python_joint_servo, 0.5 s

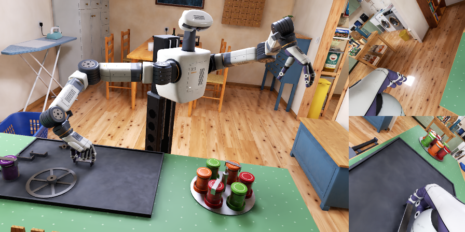R joints 91 133 -110 78 132 -77 -104, 80 -675 31, 0 0 -100, 80 60 0, 39, tips 15 10 125, 15 84 126, 6 44 66, -10 40 58, -21 40 53. L joints 110 6 -71 65 68 -98 55, 629 -20 415, 0 0 -100, -100 0 0, 96, tips 15 12 123, 21 -106 124, 4 -106 125, -13 -107 122, -28 -104 102. Torso joints 617. Base. Camera 920 -1146 684, -57 71 -42, 75 65 9
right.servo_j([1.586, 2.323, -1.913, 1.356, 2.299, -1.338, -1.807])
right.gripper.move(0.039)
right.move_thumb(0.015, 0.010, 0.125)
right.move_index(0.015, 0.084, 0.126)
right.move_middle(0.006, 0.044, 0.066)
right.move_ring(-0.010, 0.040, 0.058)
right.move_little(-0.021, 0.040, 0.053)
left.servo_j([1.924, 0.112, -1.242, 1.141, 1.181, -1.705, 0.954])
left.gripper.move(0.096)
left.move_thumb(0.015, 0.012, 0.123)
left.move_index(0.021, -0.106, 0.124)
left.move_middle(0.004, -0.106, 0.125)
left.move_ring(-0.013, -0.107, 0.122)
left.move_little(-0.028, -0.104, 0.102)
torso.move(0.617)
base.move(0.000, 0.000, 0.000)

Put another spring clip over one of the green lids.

right.servo_j([1.477, 2.366, -1.820, 1.732, 2.273, -1.055, -1.429])
right.gripper.move(0.024)
right.move_thumb(0.018, 0.040, 0.120)
right.move_index(0.018, 0.054, 0.121)
right.move_middle(0.006, 0.045, 0.063)
right.move_ring(-0.011, 0.042, 0.056)
right.move_little(-0.021, 0.041, 0.051)
left.servo_j([1.924, 0.112, -1.242, 1.139, 1.181, -1.705, 0.954])
